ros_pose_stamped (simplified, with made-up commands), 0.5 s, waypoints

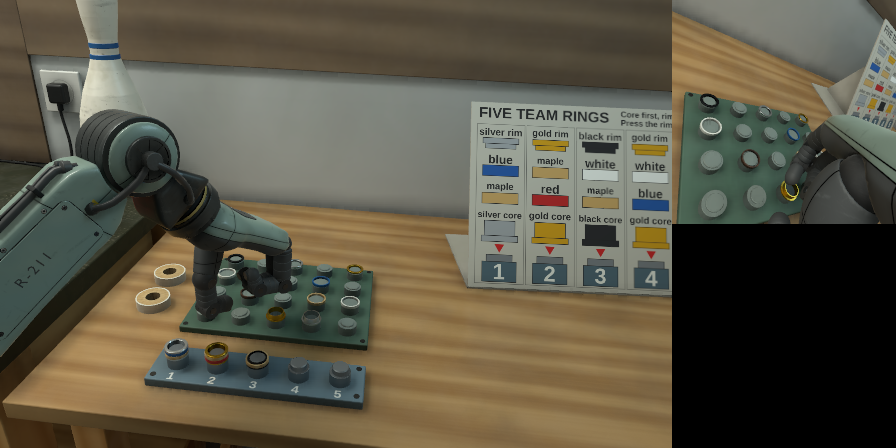R 421 -321 50, 0 -2 -100, 64 -77 1, 19, tips 22 30 129, 23 83 131, 8 53 90, -13 49 79. Camera -109 -392 414, 90 -7 -42, -6 -100 4
pose: {position: {x: 0.4211, y: -0.3212, z: 0.0497}, orientation: {x: 0.940, y: 0.341, z: -0.002, w: 0.007}}
gripper: {position: 0.0192}
thumb: {thumb_x: 0.0224, thumb_y: 0.0296, thumb_z: 0.1289}
index: {index_x: 0.0231, index_y: 0.0832, index_z: 0.1310}
middle: {middle_x: 0.0076, middle_y: 0.0525, middle_z: 0.0896}
ring: {ring_x: -0.0132, ring_y: 0.0487, ring_z: 0.0794}

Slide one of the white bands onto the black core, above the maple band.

pose: {position: {x: 0.5284, y: -0.2866, z: 0.0440}, orientation: {x: 0.940, y: 0.342, z: 0.000, w: 0.004}}
thumb: {thumb_x: 0.0223, thumb_y: 0.0297, thumb_z: 0.1290}
index: {index_x: 0.0232, index_y: 0.0833, index_z: 0.1309}
middle: {middle_x: 0.0074, middle_y: 0.0529, middle_z: 0.0892}
ring: {ring_x: -0.0130, ring_y: 0.0486, ring_z: 0.0792}
